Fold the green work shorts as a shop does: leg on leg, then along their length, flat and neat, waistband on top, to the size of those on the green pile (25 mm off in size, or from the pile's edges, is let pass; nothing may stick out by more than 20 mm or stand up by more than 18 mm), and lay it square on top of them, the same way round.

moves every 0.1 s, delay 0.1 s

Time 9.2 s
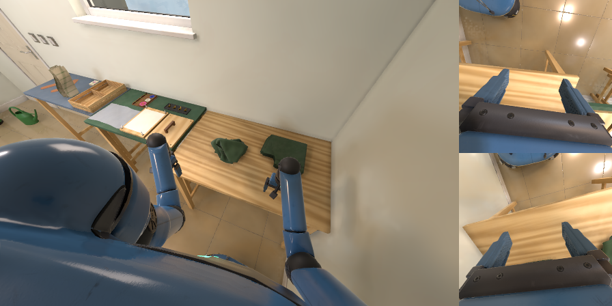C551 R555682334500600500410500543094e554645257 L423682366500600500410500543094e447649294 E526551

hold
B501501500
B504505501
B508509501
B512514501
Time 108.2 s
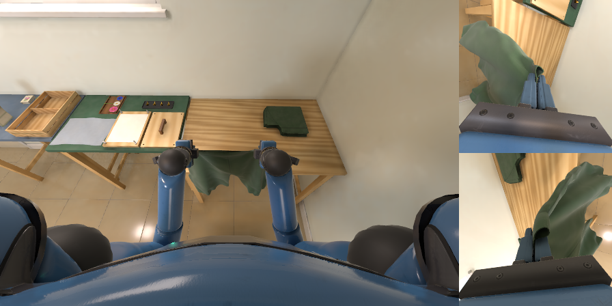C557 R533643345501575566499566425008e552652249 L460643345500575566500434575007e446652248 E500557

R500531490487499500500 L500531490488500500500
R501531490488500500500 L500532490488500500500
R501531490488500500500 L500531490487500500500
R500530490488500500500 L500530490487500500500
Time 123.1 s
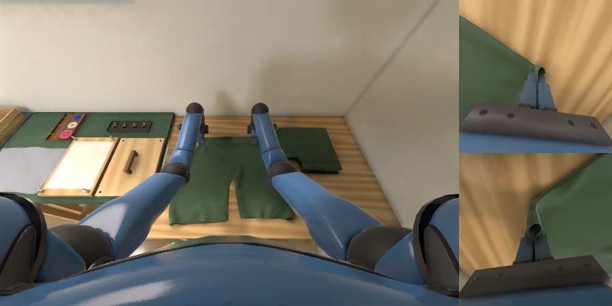C557 R534685390500600501501501400008e545624310 L460685389500600501499499600007e452626309 E500557

R500500500500500500540 L500500500499500499540
R500499499500500500538 L500499499500500499540
L500499499500500500537
hold
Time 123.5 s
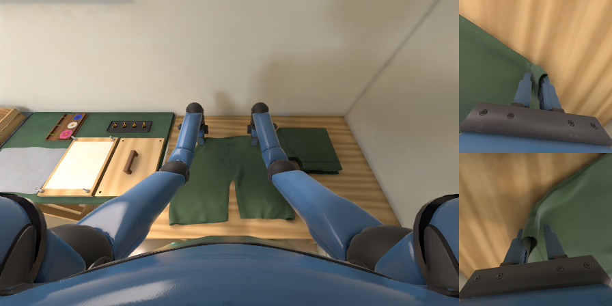C557 R534685390500600500501500400041e545624310 L460685389500600500499500600027e452626309 E500557

hold
L500500500
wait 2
L500499500
R500499501 L500499501
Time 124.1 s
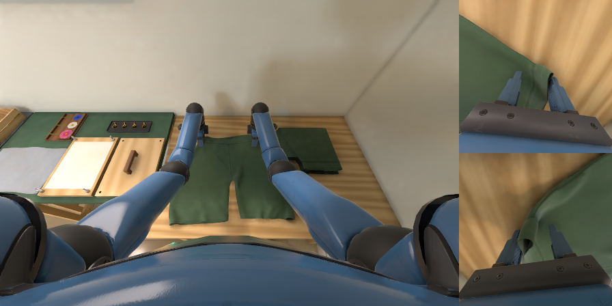C557 R534685390500600500501500400050e545624310 L460686389500600500499500600050e452625310 E500557

L500499501
R500499501 L500499501
R500498501500500500504 L500498501501500500504
R500495502502500500500 L500496502503500500500
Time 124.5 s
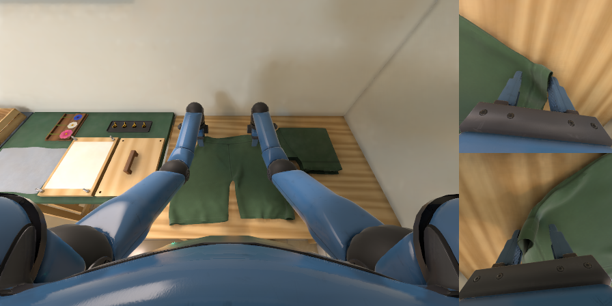C557 R534685390500600500501500400050e545624311 L460685390500600501499499600050e452625310 E500557

R500492503505500500507 L500493502505500500507
R500489503506500500500 L500488503506500500500
R500485503506500500503 L500485503506500500503
R500481504506500500500 L500482504506500500500
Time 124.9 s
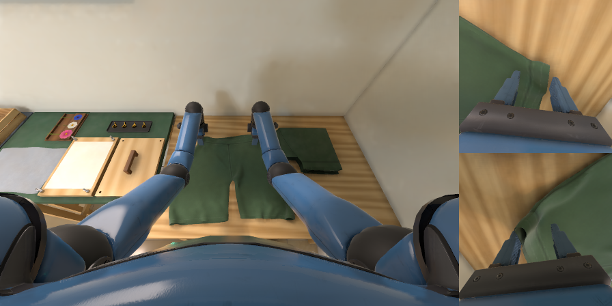C557 R534681392500600507501507400060e545626309 L460681391500600508499492600060e452627308 E500557

R500480505506500500504 L500480505506500500504
R500479505506500500500 L500479505506500500500
R500478505506500500503 L500478505506500500503
R500479504506500500500 L500479504506500500500
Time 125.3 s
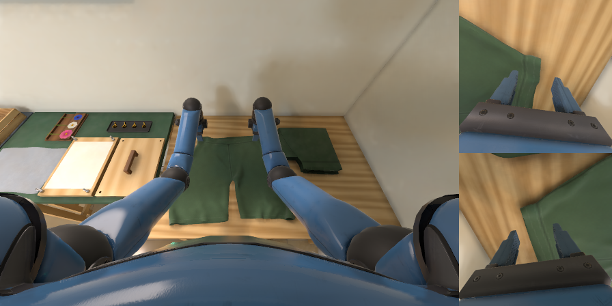C557 R534671394500598518501518402067e545629306 L460671394500598518499482598067e452630305 E500557

R500481504506500500503 L500481504506500500503
R499485503506500500500 L500485503506500500500
R499489503506500500500 L500488502505500500500
R500494502 L500493501503500500500
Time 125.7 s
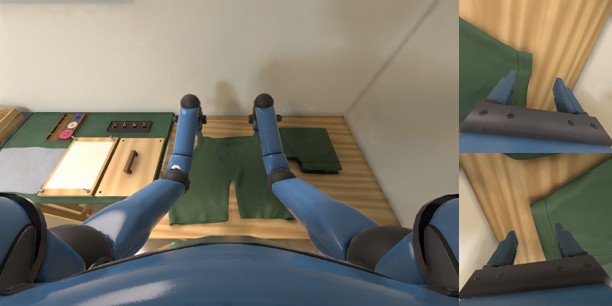C557 R534665395500597526500526403070e545630305 L460665395500597526499474597070e452631304 E500557

hold
hold
hold
hold
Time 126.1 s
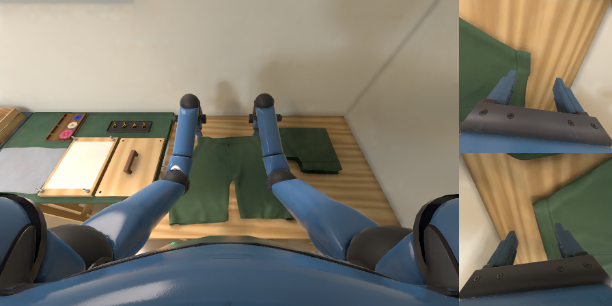C557 R534664396500596527500527404070e545630304 L460664395500596528499472596070e452631303 E500557

R500499499
L500500501
hold
hold
hold
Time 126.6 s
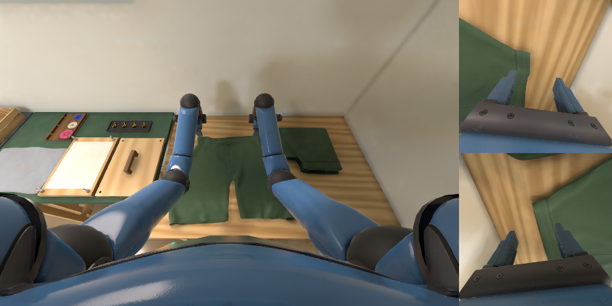C557 R534664396500596527500527404070e545630304 L460664396500596528499472596070e452631303 E500557

R500497500 L500497500
R500490500e500491500 L500490500e500491500
R500482500e500483499 L500482500e500482500
R500478500e500479499 L500478499e500479500
R500480499e500481499 L500481498e500480499
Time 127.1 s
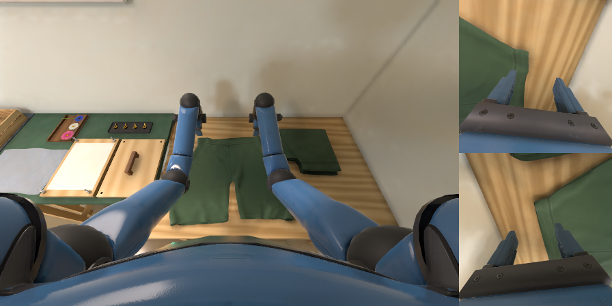C557 R534663396500596528500528404070e545629304 L460663396500596528499472596070e452630303 E500557

R500485499e500484499 L500485499e500483499
hold
R500499500
hold
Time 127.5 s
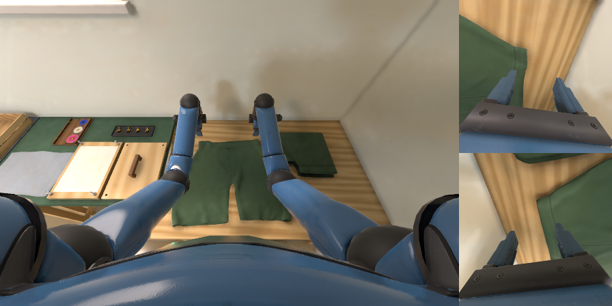C557 R534664396500596527500527404070e545631304 L460664396500596528499472596070e452631304 E500557

hold
hold
hold
B500494503
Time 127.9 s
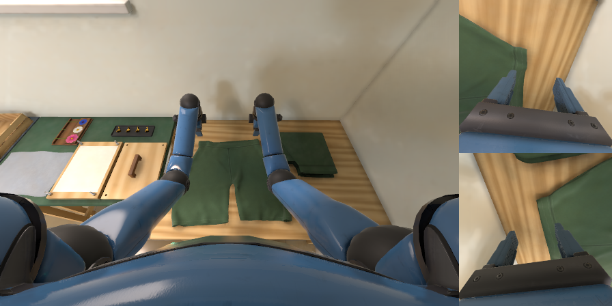C557 R534664396500596527500527404070e545630304 L460664395500596528499472596070e452631303 E500557

B500484507
B499473512
B499463517
B500455521
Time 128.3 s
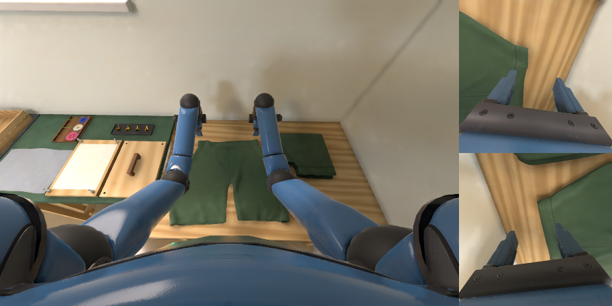C557 R535663396501596527501527404070e547630304 L461664395501596528499472596070e454631303 E500557

B500448524
B499444526
B499442527
R500500500 B500443527
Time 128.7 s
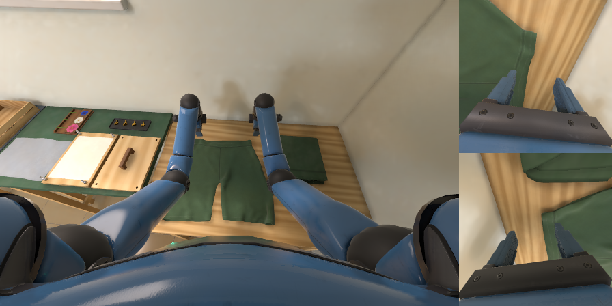C557 R534663396500596527500527404070e547630304 L460664396500596528499472596070e454631303 E500557

B500445526
B500449524
B499455521
B499464517
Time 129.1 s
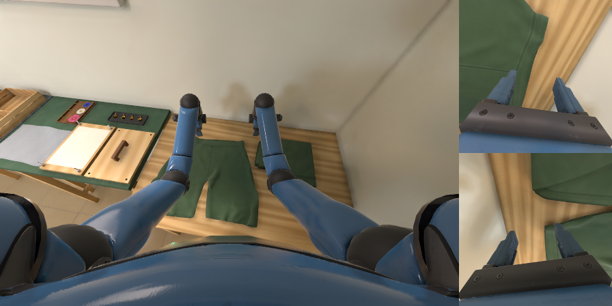C557 R533664396500596527500527404070e546630304 L460664396500596528499472596070e453631303 E500557

B499474513
B500484508
hold
hold
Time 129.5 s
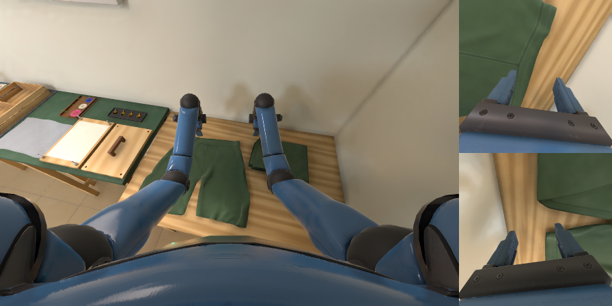C557 R533664396500596527500527404070e544630304 L460664396500596528499472596070e451631304 E500557

hold
hold
hold
hold
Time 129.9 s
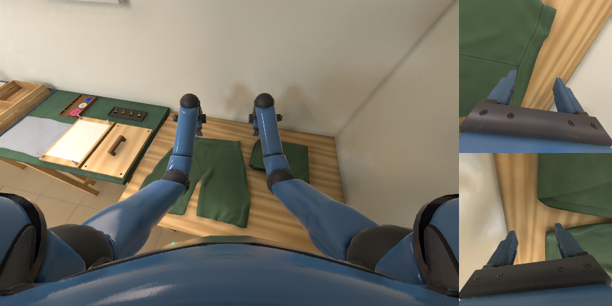C557 R534664396500596527501527404070e546630304 L461664395500596528499472596070e453631303 E500557

hold
hold
hold
R498501499500506501500 L503502491500495498500
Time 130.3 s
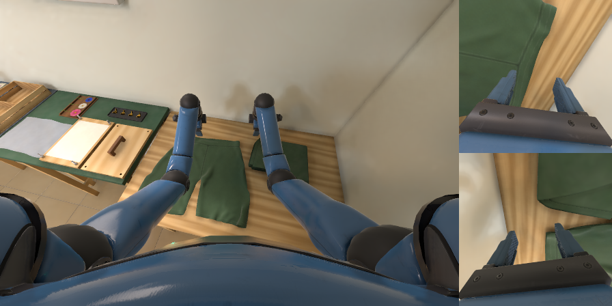C557 R534664396500596527500527404070e545630304 L460664395500596528499472596070e452631303 E500557

R497503499499512503500 L507503482499489497500
R496504498499515503500 L510505476499487497500
R495503498500515503500 L511506473500487496500
R494504498500514503500 L511507468499487496500
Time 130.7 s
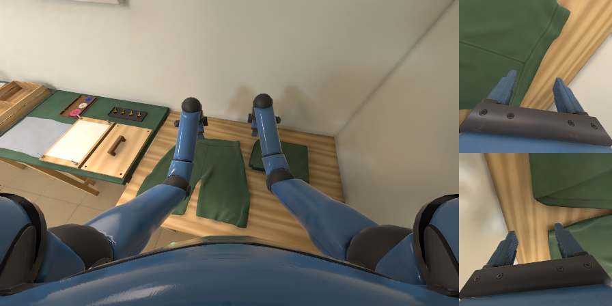C557 R532665395501596526482526405070e544630304 L464666387500596527483473595070e453637295 E500557

R494505498499514503497 L513507466499487496497
R493506499499515503497 L514508464499487496497
R493506499499515503500 L514509463499487496500
R493506498499514503500 L515509462499488497500
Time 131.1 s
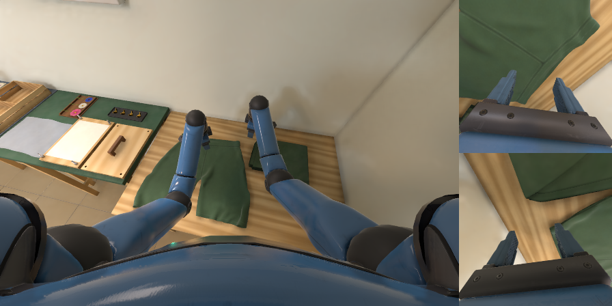C557 R530668395503597525460524411070e542630304 L469669372501596526463476590070e454644283 E500557

R492506498500514503500 L517509462499488497500
R492507497500514503500 L517509462498487496500
R492507497499514503500 L516509463498487496500
R491507498499514503500 L516509465499488496500
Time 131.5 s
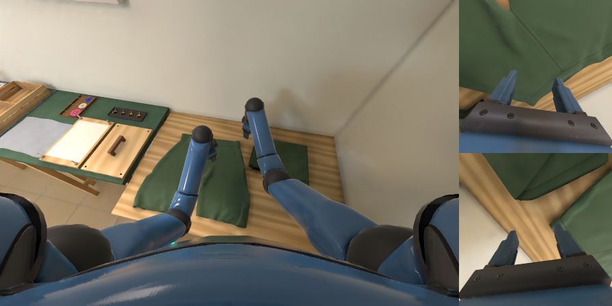C557 R526671394503597523441521422067e541630304 L476673355501597525445480581067e454648270 E500557

R490507499499515503500 L517509466499488496500
R491507498499515503500 L517509467497488497500
R491508497499514503500 L518509467496489497500
R491508498500514503500 L520509467495489497500
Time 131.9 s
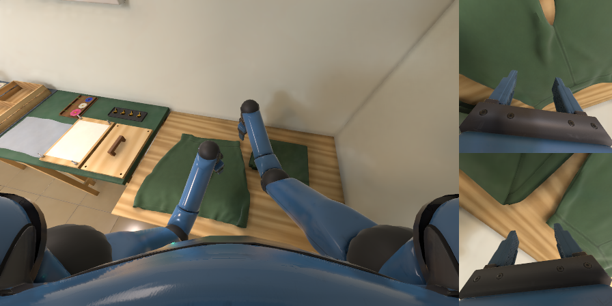C557 R522674393504598521424517437067e539629304 L484677341501597523430485569067e452651259 E500557

R491507498500514503497 L521509466495489497500
R492507498499514503500 L522509465495489498500
R492507498499514503500 L523510464495489498497
R491507498499515503500 L523510465495489497500
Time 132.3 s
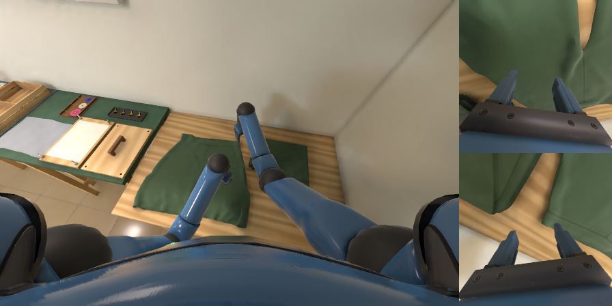C557 R519677392504598519413513453067e537629304 L492680327501599517420491559067e451651255 E500557

R492507498499515503500 L523510466495489497500
R492506498500514503500 L523510467495489497500
R493505498500514503500 L522510468495489497500
R494505498499514503500 L521509470495489497500
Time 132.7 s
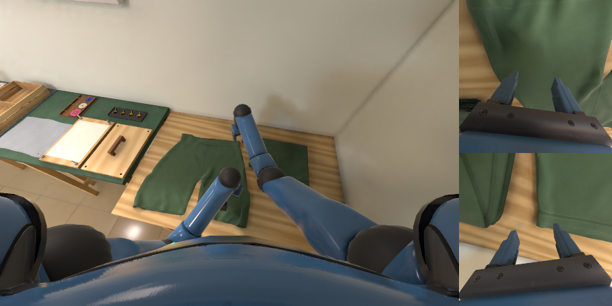C557 R515680391504598517404508474064e536628305 L502685312502599510410498544064e450652250 E500557

R494505498499514503500 L521508472495489497500
R494505498499514503500 L519507474495489497500
R495504499499515503500 L516506477495489498500
R496503499499515503500 L513505481495489498500
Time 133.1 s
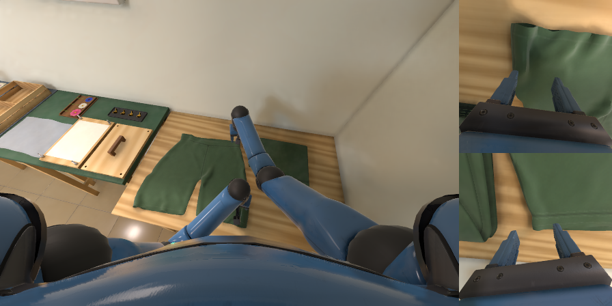C557 R512683391503599515400503498064e534626306 L512689298505600503404504526064e449652248 E500557

R496502499500513503500 L511504485496489497500
R497501499500508502500 L506502492
L502501497499498499500
R500500500
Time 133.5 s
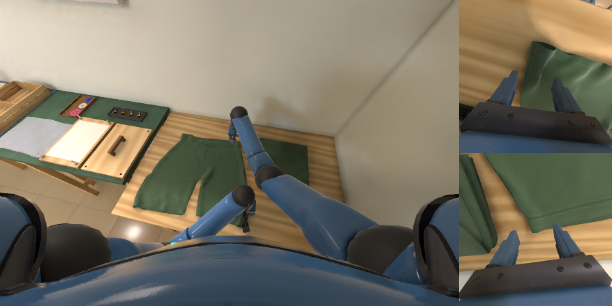C557 R511684390502599514401500514064e534626306 L516690293508600500401508514064e449652248 E500557

hold
R501501500 L500500500
R501509501 L501504500
R501518501 L503510499
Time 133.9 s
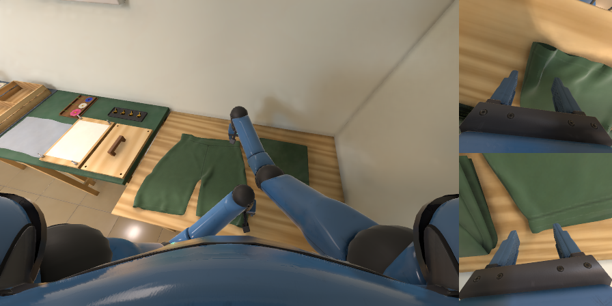C557 R511684390502599514401500514064e534626306 L516691293508600499401508513064e449652248 E500557

R502524502 L504513499
R502526503 L504515499
R502522502 L503512500
R501516501500500500488 L502509500500500500488
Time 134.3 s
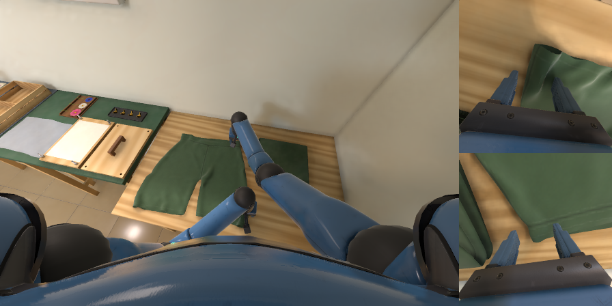C557 R512695391502599513401500514064e534624308 L518697293508600499401508514064e449652248 E500557

R500508501
R499502501501500500478 L500502499500500500478
R498500500 L498502500
R497500500500500500484 L497502500500500499467
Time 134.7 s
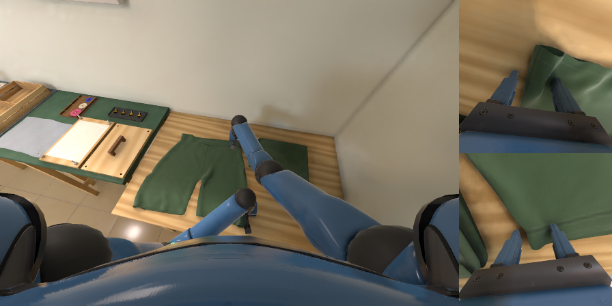C557 R512698392502599514401500514047e534623309 L518698293507600499401507513064e449652248 E500557

R497501501 L497502501
R496500501500500500490 L496501501500500500490
R496500501 L495501501499500500490
R496501501500500499490 L496501500499500499490
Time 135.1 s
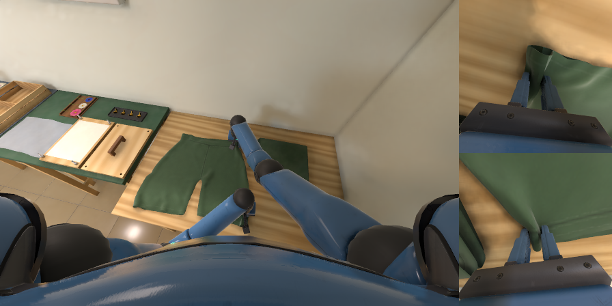C557 R510698392502599514401500514021e533622310 L516698293507600499401507513021e448652247 E500557

R496500501 L496501500500500500490
R497500501500500500494 L496501501500500500492
R497501501500500500494 L497501501500500500495
L498501500
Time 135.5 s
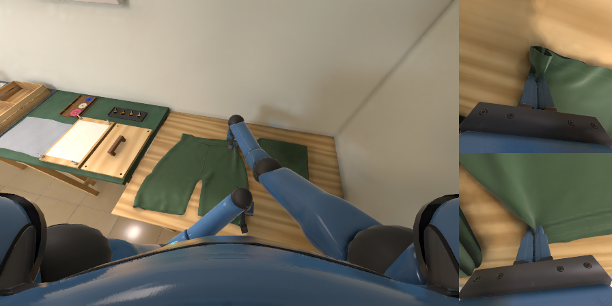C557 R508698393502599514401500514005e532621311 L515699294508600499401508513005e447652247 E500557

hold
R500501500
R500501500500500500490
hold
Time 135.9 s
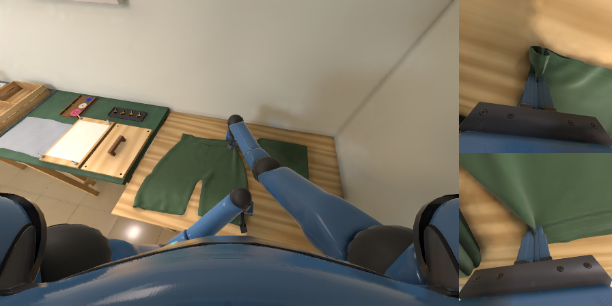C557 R508698393502599514401501514005e531620311 L514699294508600499401508513004e446652247 E500557

hold
R499497501501500500500 L496496501501500501500
R498492501502500500500 L492491502503500502500
R497488501502500500500 L490487502504500502500
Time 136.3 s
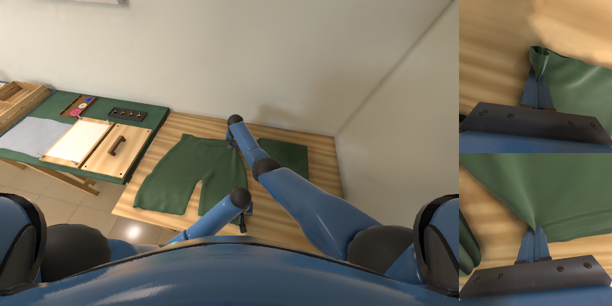C557 R507697393502599515401500514005e531622310 L513697294507600501401506514004e446652246 E500557

R497485500502500500500 L489485502504500502500
R496484500503500500500 L488483503504500502500
R496485501 L487483503504500502500
R495486502502500499500 L486484503503500503500
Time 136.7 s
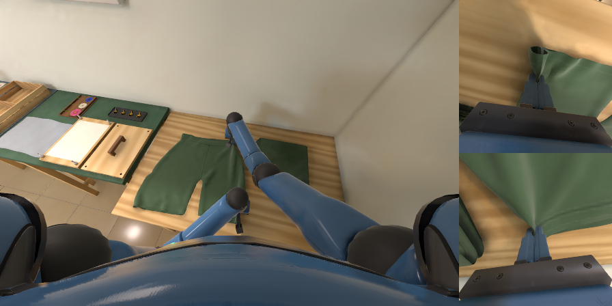C557 R506691393502598518401500514005e532624307 L508691295504600507401503514004e444652245 E500557

R494487501502500499500 L486485503503500503500
R494488500502500500500 L485486504504500501500
R494489501503500500500 L483487504505500500500
R492491501503500499500 L481487503505500500500
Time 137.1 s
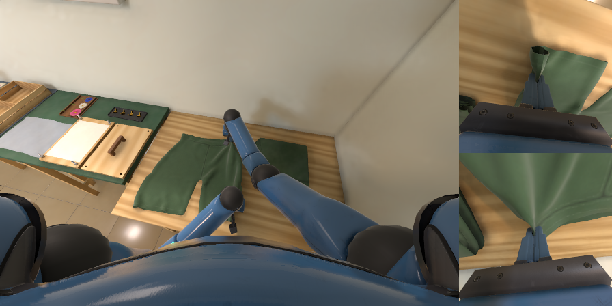C557 R503685393503597522401500514005e530625306 L501683297502599513401500514004e440652242 E500557

R491491501503500499500 L480487503505500500500
R490490501503500500500 L479488504504500500500
R491492501503500500500 L479489504504500499500
R491493501 L480490504505500499500
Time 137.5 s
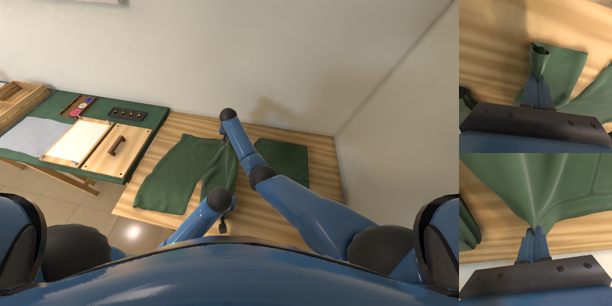C557 R499681394504596527401500514005e528625305 L492678298503598520401501514004e436651236 E500557

R491493501503499500500 L482491503505500500500
R493494501503500499500 L485492503505500500500
R495496500503500499500 L488493503504500500500
L493496501
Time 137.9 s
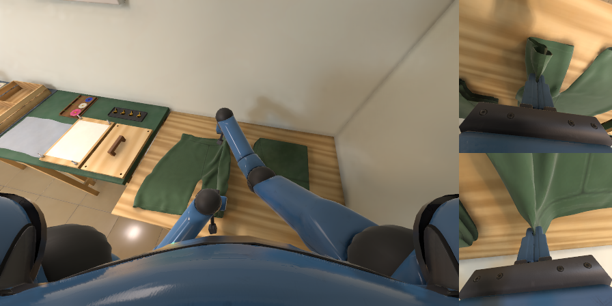C557 R496679394505595530401500514005e527626304 L485674300504596526401500514004e432650231 E500557

L498499500501499500500
hold
hold
hold
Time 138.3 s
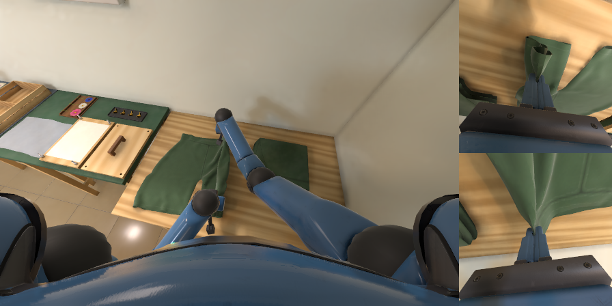C557 R496679394505595531401500514005e527626303 L484674300504596527401500514004e431649231 E500557

hold
hold
R500499500
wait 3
B500501500
B501508500
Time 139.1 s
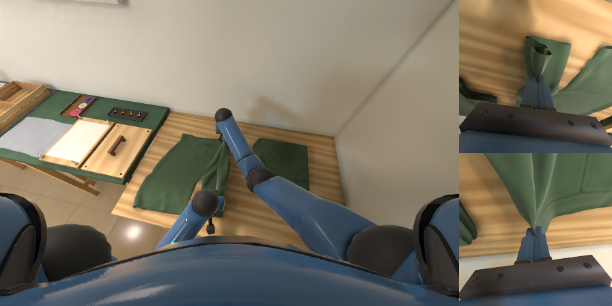C557 R496679394505595531401500514005e527626304 L484674300504596527401500513004e431649231 E500557

B504520500
B507533499
B509543499
B510551500
